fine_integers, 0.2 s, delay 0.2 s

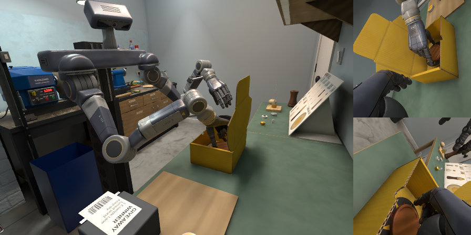R 563 33 45, 34 0 -94, 0 100 0, 64, tips 15 -7 124, 15 100 125, 6 43 74, -10 41 65, -21 39 59. L 489 245 153, 35 9 -93, -57 81 -14, 96, tips 15 12 123, 21 -106 124, 4 -106 125, -13 -107 122, -28 -104 102. Base. Camera 764 -605 388, -51 80 -32, 85 52 -6
56314,3327,4512,54,27957,60,6391,1509,-706,12418,1455,10048,12532,639,4322,7395,-979,4068,6530,-2122,3872,5942,48930,24472,15270,-8628,26320,-367,9600,1503,1197,12309,2111,-10565,12424,399,-10619,12530,-1256,-10690,12154,-2816,-10437,10222,0,0,0

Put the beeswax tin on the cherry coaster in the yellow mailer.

56294,1820,10344,186,27957,29,6454,1528,-712,12417,1461,10042,12535,640,4324,7406,-985,4054,6528,-2095,3876,5948,48938,24483,15266,-8626,26320,-350,9600,1503,1196,12310,2111,-10565,12424,399,-10618,12530,-1256,-10690,12154,-2816,-10437,10222,4,-9,-2
